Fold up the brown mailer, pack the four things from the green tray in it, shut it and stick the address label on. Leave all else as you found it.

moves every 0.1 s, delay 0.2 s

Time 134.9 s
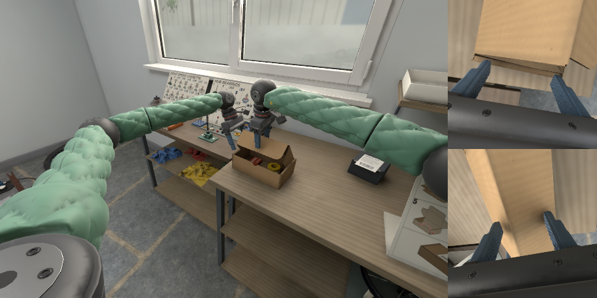C532 R544606421511599513438517424063e612559310 L525623445533590473436501423090e405577384

hold
hold
L501505499
L503511500500501501500
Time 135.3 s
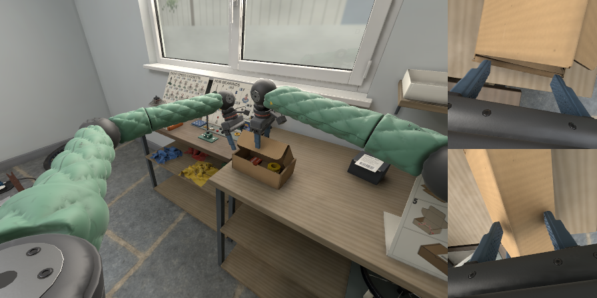C532 R544606421511599513438517424063e612559310 L525623445533590473436501423090e404576384

L503511501
R501500499501500500503 L503507500
R502502499501501500500
R503505501500502499500 L501506499
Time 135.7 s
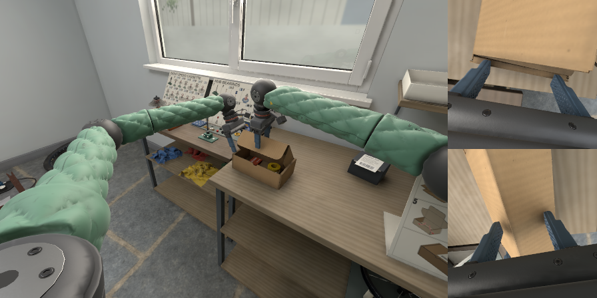C532 R544606421511599514438517424063e612559310 L526626446533591473435500424090e406578385

R505508503500502499500
R505510505
R506512505
R504513504e492515504 Le507506502
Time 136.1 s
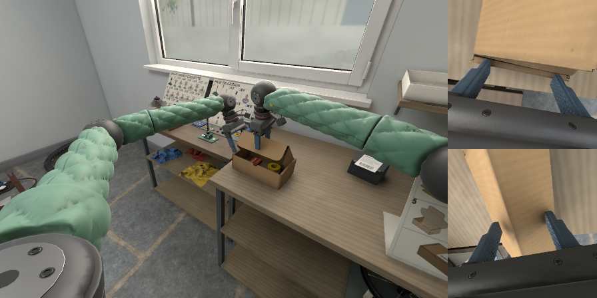C532 R545608422511598513436518425066e612560311 L526626446533590472435500424090e407578385

R502515501
R500516498
R499513497
R499512497
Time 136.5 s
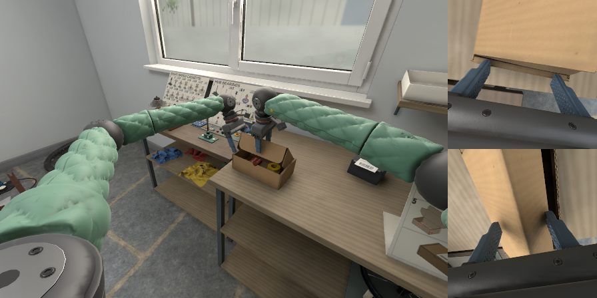C532 R547614424511598513436517425066e611565311 L526626447533590472435500424090e407579385

R498511496
R497508495
R497506494
R496504494
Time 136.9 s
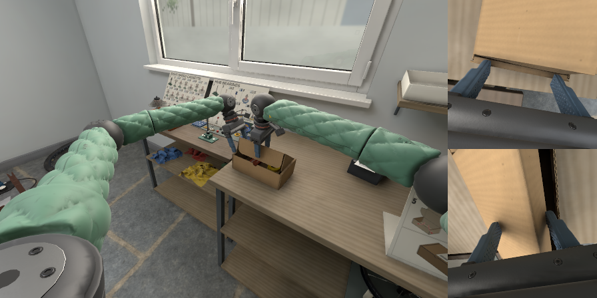C532 R546618423512598515436519425067e612567311 L526626447533590472435500424090e407579386

R496503494
R496502494498500502500
R495503493496500504500
R494504492493500506500
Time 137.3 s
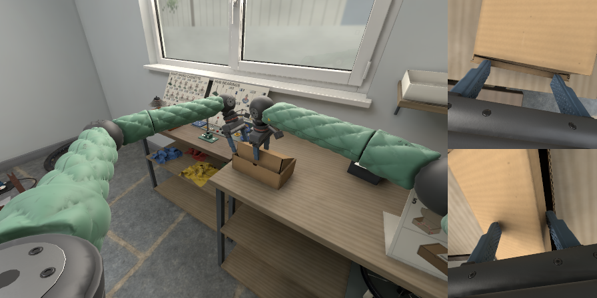C532 R545620422512598515436519425068e612568311 L526626446533590472435500424090e406579385

R495506493492500506500
R496509495492500507500
R497511496492500507500
R498512497493500506500
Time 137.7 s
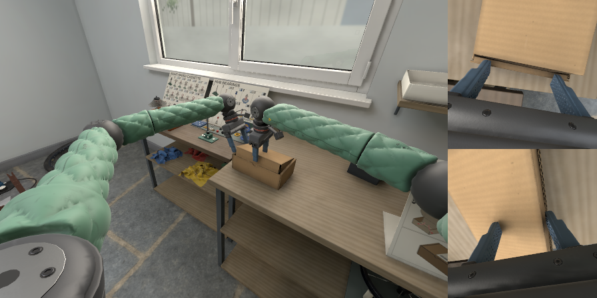C532 R543622420505600506435508424066e611571311 L526626446533590472435500424090e406579385

R499508498496500504500
R499503498498500502500
hold
hold
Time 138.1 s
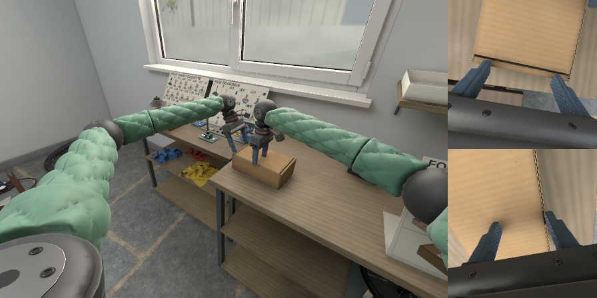C532 R543626419498600499435498424066e609574312 L526626446533590472435500424090e406579385

R500493499 L501496499
R503486498499498500500 L501488499
R516478495496487495500 L501483498
R531475490493475489460 L501483497501500500460e506495503
